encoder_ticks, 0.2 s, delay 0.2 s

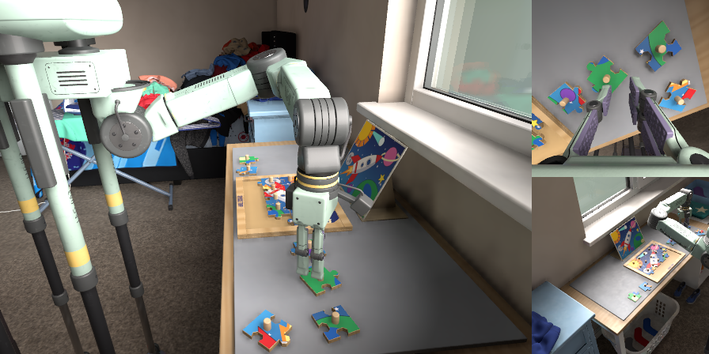R joints -8 109 93 100 71 85 -60, 595 -347 75, -1 1 -100, -51 -86 0, 26. Torso joints 553. Base. Camera 472 -826 452, 9 91 -41, 99 -11 -3
1960,3286,3101,3185,2861,3014,1360,26,553,0,0,2048

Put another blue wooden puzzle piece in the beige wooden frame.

2098,3268,3140,3040,2870,3018,1320,26,553,0,0,2048
